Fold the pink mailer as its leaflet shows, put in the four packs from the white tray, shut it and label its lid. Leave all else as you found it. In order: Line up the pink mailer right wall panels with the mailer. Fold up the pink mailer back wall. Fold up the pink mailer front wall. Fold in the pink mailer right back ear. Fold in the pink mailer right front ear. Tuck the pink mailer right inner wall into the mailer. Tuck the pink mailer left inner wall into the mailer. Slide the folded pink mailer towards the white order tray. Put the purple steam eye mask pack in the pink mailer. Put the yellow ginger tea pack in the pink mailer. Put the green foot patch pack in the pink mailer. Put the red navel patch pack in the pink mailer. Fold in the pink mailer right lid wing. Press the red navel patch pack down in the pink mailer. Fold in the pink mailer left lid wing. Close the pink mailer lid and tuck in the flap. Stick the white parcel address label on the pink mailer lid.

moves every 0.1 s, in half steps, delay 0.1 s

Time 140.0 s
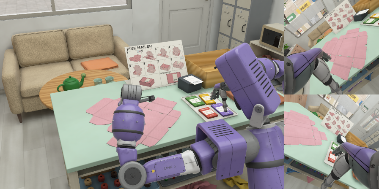C529 R591671530500600500471500596096t515488623i521606624m504606625r487607622e668632535 L485671495500600500529500404096t515512623i521394624m504394625r487393622e491676420

hold
B501502501
B503506503
B505512506
B508519510
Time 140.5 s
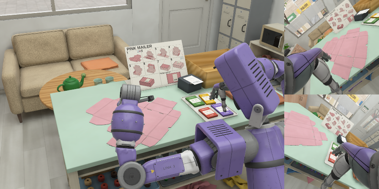C529 R589670530500600500471500596096t515488623i521606624m504606625r487607622e666632536 L484671494500600500529500404096t515512623i521394624m504394625r487393622e490676419

B510525513
B512530515
B513533517
B515536518
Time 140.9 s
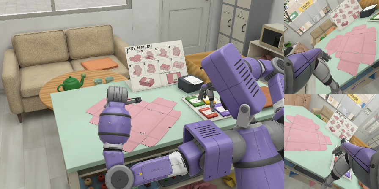C529 R573671530500600500467500594096t515488623i521606624m504606625r487607622e652632538 L470671490500600500533500406096t515512623i521394624m504394625r487393622e480676416

B515536519
B515536519
B514535518
B513533516
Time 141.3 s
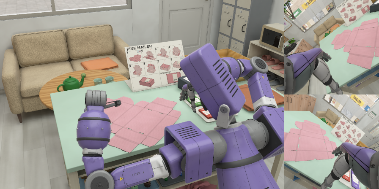C529 R551671529500600500462500592096t515488623i521606624m504606625r487607622e630632541 L450671483500600500538500408096t515512623i521394624m504394625r487393622e464676410

B511529515
B510524513
B508519510
B505512506
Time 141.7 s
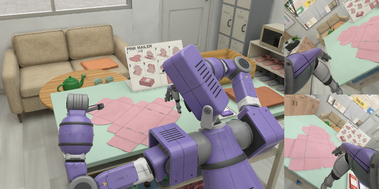C529 R534671527500600500458500591096t515488623i521606624m504606625r487607622e611632543 L435671477500600500542500409096t515512623i521394624m504394625r487393622e452676404

B502506503
hold
hold
hold
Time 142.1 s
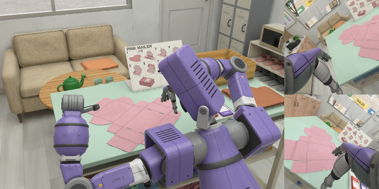C529 R531670526500600500457500590096t515488623i521606624m504606625r487607622e606632543 L432671475500600500543500410096t515512623i521394624m504394625r487393622e449676402

hold
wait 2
L501502502
L504506504500498496500
L506510508501496493500e499508503
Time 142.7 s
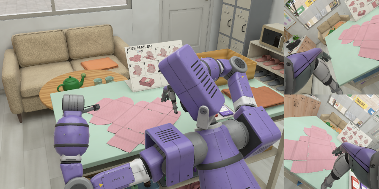C529 R531671526500600500457500590096t515488623i521606624m504606625r487607622e606632543 L433672476500600500543500410096t515512623i521394624m504394625r487393622e449676402

L508512512503496492500e498512510
L512512514502496490500e497512513
L516514519501494488500e496512515
L521518523500494487500e496514518
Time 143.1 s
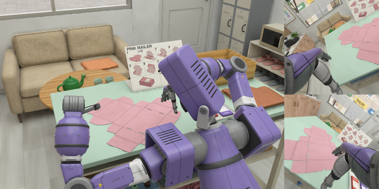C529 R531670526500600500457500590096t515488623i521606624m504606625r487607622e606631543 L435674478507600501546498411096t515512623i521394624m504394625r487393622e448678404

L522520527501494484500e496516518
L527520531501494484500e495516525
L531520536501494484500e494516532
L538518539501494484500e493514535
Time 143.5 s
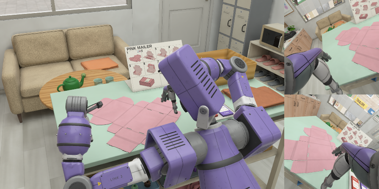C529 R531670526500600500457500590096t515488623i521606624m504606625r487607622e606632543 L441678485518598502549493413096t515512623i521394624m504394625r487393622e447681408

L541516542498494483500e492510538
L546514546498494483500e492506547
L549510549497494486500e492502547
L554508549496496488500e491498549
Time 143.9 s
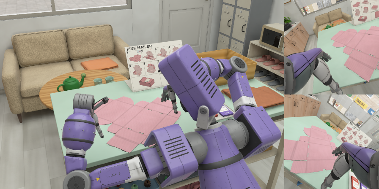C529 R531670526500600500457500590096t515488623i521606624m504606625r487607622e606632543 L450682494530595502552485416096t515512623i521394624m504394625r487393622e445682416

L557506547495496489500e492492551
L559504546494496492500e492486551
L560500544493494495500e494478555
L558500540492494497500e495472547
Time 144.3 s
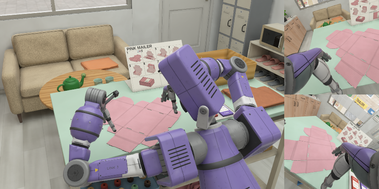C529 R531671526500600500457500590096t515488623i521606624m504606625r487607622e606632543 L462682504536593498553478418096t515512623i521394624m504394625r487393622e444681427

L556498535491492500500e496464545
L551498530493492504500e498464546
L547498526492492506500e499458538
L542498521493490508500e501450533
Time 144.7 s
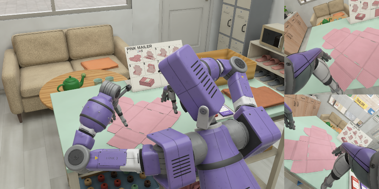C529 R531671526500600500457500590096t515488623i521606624m504606625r487607622e606632543 L474682511535594494558474423096t515512623i521394624m504394625r487393622e443674438

L535498516494488510500e504448530
L528500511493486513500e505452527
L520498508494486514500e505454524
Re500502500 L516498505496486513500e507452519
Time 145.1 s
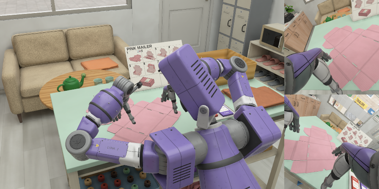C529 R531670526500600500457500590096t515488623i521606624m504606625r487607622e606631543 L480682514528596492567475430096t515512623i521394624m504394625r487393622e443664445

Re500502500 L511498504497486513500e507454514
L505496502498486514500e507458510
L502498499497488513500e508462507
L499498498499488512500e509464504
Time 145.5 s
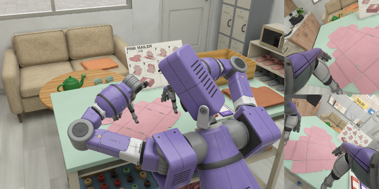C529 R531670526500600500457500590096t515488623i521606624m504606625r487607622e606631543 L482681515519598492576480438096t515512623i521394624m504394625r487393622e445654448

L497498499498490510500e508468503
L497496499499492507500
L497498499501494506500e506484504
L497500499500496504500
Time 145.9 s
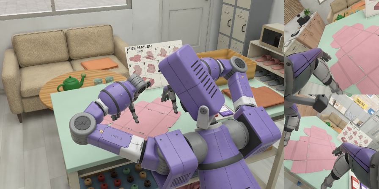C529 R531670526500600500457500590096t515488623i521606624m504606625r487607622e606632543 L481681514513599492581485444096t515512623i521394624m504394625r487393622e446648449

hold
hold
hold
R499506516500496500500 L500502500
R497514538499492498500 L498506501
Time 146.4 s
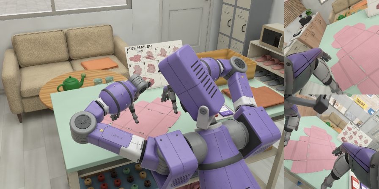C529 R531671526500600500457500590096t515488623i521606624m504606625r487607622e606632543 L481681514512599492582486445096t515512623i521394624m504394625r487393622e447647449

R493526566496486497500 L495510503
R490534588496480497500 L491514504
R491538598496478497500e535550516 L490520507
R491540603496478497500e529546512 L488526508
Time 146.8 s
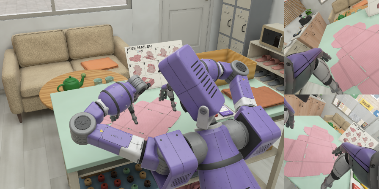C529 R530675539502600498449502586096t515488623i521606624m504606625r487607622e611640546 L480683515512599492582486445096t515512623i521394624m504394625r487393622e446648449

R490538601496478497500e525540510 L487530509
R490540601498478496500 L485534510
R490540606499476498500 L483536511
R490540604497476499500 L483534511
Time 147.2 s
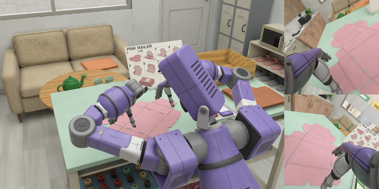C529 R528683560505600496436507576096t515488623i521606624m504606625r487607622e616648549 L477689517512599492582486445096t515512623i521394624m504394625r487393622e446651448

R490540604497478499500 L483536511500498500500
R490540599498478496500 L485534510e499508498
R490540599498478496500e462526505 L485532510
R489538602496478497500e445520503 L487526509
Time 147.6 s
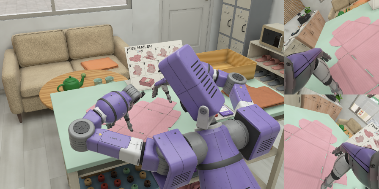C529 R526692581508600494424510564096t515488623i521606624m504606625r487607622e612656550 L474697519512599492583486445096t515512623i521394624m504394625r487393622e445654448

R489534598497478499500e435516499 L489520505
R489536593499478498500 L493518504
R492530573499484498500 L495514503
R492520551499488498500 L497508504
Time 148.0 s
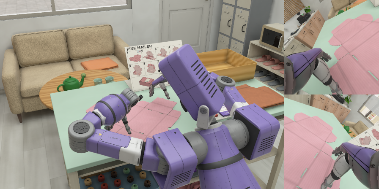C529 R524699602511599493415513551096t515488623i521606624m504606625r487607622e598660550 L471701520512599492583486446096t515512623i521394624m504394625r487393622e445655447

R496510527 L498504501
hold
hold
hold
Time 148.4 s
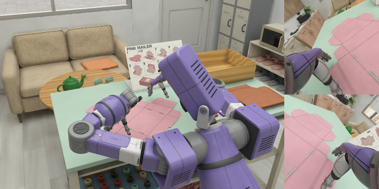C529 R523702609512599493412514546096t515488623i521606624m504606625r487607622e587661548 L471703520512599492583486446096t515512623i521394624m504394625r487393622e444656447

R502522504 L504520503
R504542504 L506542504
R505548502 L508546503
R504534498 L506534499
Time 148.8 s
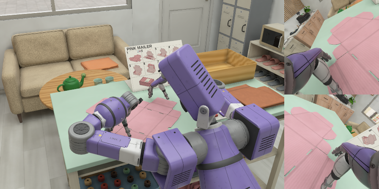C529 R524707609513599493412514546096t515488623i521606624m504606625r487607622e588663549 L471707521512599492583486446096t515512623i521394624m504394625r487393622e444657448

R504524496 L507524496
R506516495 L505516497
R504510496 L505512497
hold
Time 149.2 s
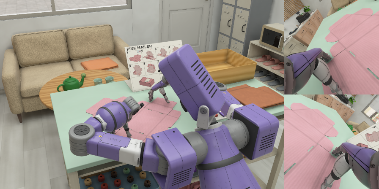C529 R524712609512599494412513546096t515488623i521606624m504607625r487607622e592666549 L473712521511599493583487446096t515512623i521394624m504393625r487393622e444660448

hold
Rm501497501 Lm501502501
R502508499
R504508496 Lm501503502
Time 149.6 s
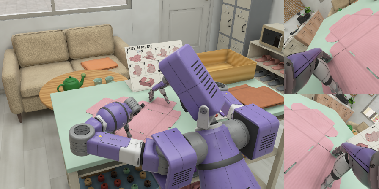C529 R525712608511599494412513546096t515488623i521606624m504608625r487607622e593667550 L473712521510599493583488446096t515512623i521394624m504392624r487393622e444660449

R507506492m501496502 L503508496
R512506483 L504508496m501503502
R517506471498502496500m501494502 L505508493
R523506457496506497500e563500504 L506508490m501505502
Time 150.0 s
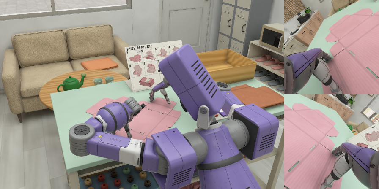C529 R526712606511599495412512547096t515488623i521606624m504609625r487607622e596667550 L473712520510599493583488445096t515512623i521394624m504391625r487393622e444660448

R528506448496510497500m501494501e569494503 L506508486498502496500m500507502
R528506444496510497500m501493501 L505508479498504496500
R528506441496512497500 L503506474496506496500m499509502
R530506440496514497500m501494501 L499506471496508496500m499510501
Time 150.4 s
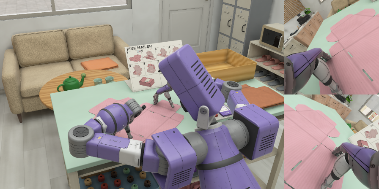C529 R531712596511599494416512553096t515488623i521606624m504606625r487607622e610667551 L474712517509599494582489444096t515512623i521394624m505390625r487393622e444660446

R535506440496518497500 L495508469496508496500
R539508436496520497500 L493508468498512496500
R539508436496520497500e553492489 L489506470496514497500m498506501
R538508434496520497500m500497501 L484506472496522497500
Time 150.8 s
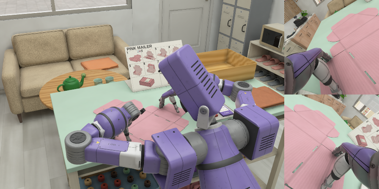C529 R539712583509599493423511563096t515488623i521606624m504605625r487607622e623666550 L473712512509599493577488437096t515512623i521394624m505396625r487393622e443661439

R538508434496522496500 L477506476496528497500m498503501
R537508432494522496500m500497501 L473506478496532497500m498501501
R536508433494522496500 L473506482496534497500m498499501
R535508431496522497500m500497501 L475506486496534497500m498498501
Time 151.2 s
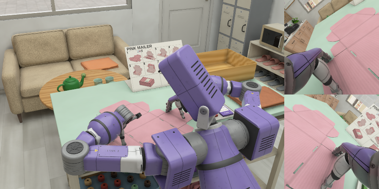C529 R546712570508599491434511574096t515488623i521606624m504606625r487607622e633665547 L469712507508599490562488423096t515512623i521394624m505400626r487393622e442663428

R533508432496522497500e524494490 L479508488496532497500m498496501
R533508432494522496500e516492492 L482508491497532499500m498494500
R531508433494520496500e513496494 L484508490497528499500m498493500
R527508442496518496500e507496496 L488506490496522497500m498491499
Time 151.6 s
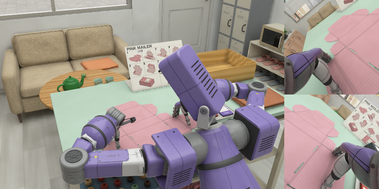C529 R553712556506599490446511584096t515488623i521606624m504608625r487607622e639664545 L465712505505599489542488410096t515512623i521394624m504400626r487393622e443664419

R521508449496514497500 L491504491496514497500m498491499
R515508459495510498500m500494502 L493498499496508497500m498492499
R512508465494508496500 L494490505m499494499
R510506470494508496500 L495476512
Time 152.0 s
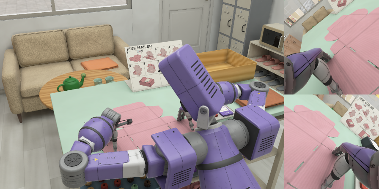C529 R556712546505599490454511588096t515488623i521606624m504609625r487607622e640664544 L463711504505599487533486406096t515512623i521394624m502391625r487393622e444664416

R508500476494506496500m500492502 L496464511500500500500m501502500
R504480491 L497460508m502504501
R497460508496502497500 L497464508
R494448514m500501500 L498474505m501502500
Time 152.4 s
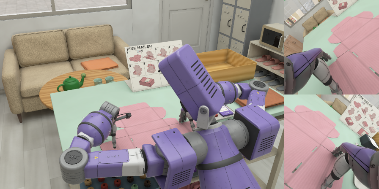C529 R558709543506599488458513590096t515488623i521606624m504602627r487607622e640663544 L463704506505599487533486407096t515512623i521394624m504392625r487393622e443663418

R495452512m500504499 L497484504
R496472506m500505499
R499490503m500503499
L500500500
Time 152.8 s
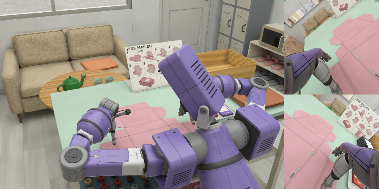C529 R557701545506599487458514590096t515488623i521606624m504606626r487607622e638659544 L462701507505599487533486407096t515512623i521394624m504394625r487393622e443662419

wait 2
B497504499
B491511496
L499500498 B485520493
B480526492
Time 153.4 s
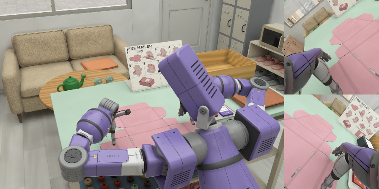C529 R556701544506599487458514590096t515488623i521606624m504606626r487607622e638659542 L462701506504599487532486406096t515512623i521394624m504394625r487393622e442662418

B476531491
B475532490
B476532489
B478529490
